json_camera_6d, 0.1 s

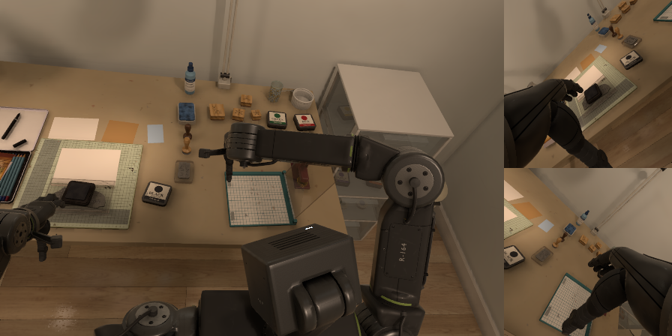R -57 -16 865, -16 61 77, -6 -79 61, 81, tips 13 -10 103, 18 89 104, 3 90 105, -11 90 102, -24 88 86. L -434 137 777, -16 61 77, 5 79 -61, 81, tips 12 26 94, 18 -102 96, 3 -104 96, -11 -102 95, -24 -97 78. Camera 979, 16 -61 -77
{"right": {"position": [-0.057, -0.016, 0.865], "rotation": [-0.985, -0.055, -0.162, -0.056, -0.788, 0.613], "gripper": 0.081, "thumb": [0.013, -0.010, 0.103], "index": [0.018, 0.089, 0.104], "middle": [0.003, 0.090, 0.105], "ring": [-0.011, 0.090, 0.102], "little": [-0.024, 0.088, 0.086]}, "left": {"position": [-0.434, 0.137, 0.777], "rotation": [0.986, 0.055, 0.157, 0.054, 0.787, -0.615], "gripper": 0.081, "thumb": [0.012, 0.026, 0.094], "index": [0.018, -0.102, 0.096], "middle": [0.003, -0.104, 0.096], "ring": [-0.011, -0.102, 0.095], "little": [-0.024, -0.097, 0.078]}}

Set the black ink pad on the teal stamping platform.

{"right": {"position": [-0.057, -0.016, 0.866], "rotation": [-0.985, -0.055, -0.162, -0.056, -0.788, 0.613], "gripper": 0.081, "thumb": [0.013, -0.010, 0.103], "index": [0.018, 0.089, 0.104], "middle": [0.003, 0.090, 0.105], "ring": [-0.011, 0.090, 0.102], "little": [-0.024, 0.088, 0.086]}, "left": {"position": [-0.447, 0.118, 0.822], "rotation": [0.989, 0.067, 0.130, 0.026, 0.793, -0.608], "gripper": 0.081, "thumb": [0.013, 0.019, 0.099], "index": [0.018, -0.096, 0.100], "middle": [0.003, -0.099, 0.099], "ring": [-0.011, -0.098, 0.098], "little": [-0.024, -0.094, 0.081]}}
